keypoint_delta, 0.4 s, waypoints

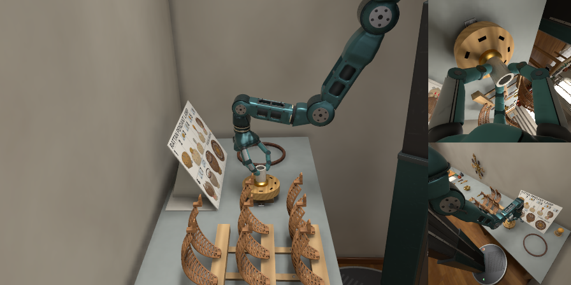R 107 746 1273, 36 82 -45, 51 -58 -63, 34, tips 0 -25 151, 23 13 152, -22 13 152. Base. Camera 855, -3 44 90, 100 7 0

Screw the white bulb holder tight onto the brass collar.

R513500508490490477463507489t500524488i467482478m533481478 B500500500
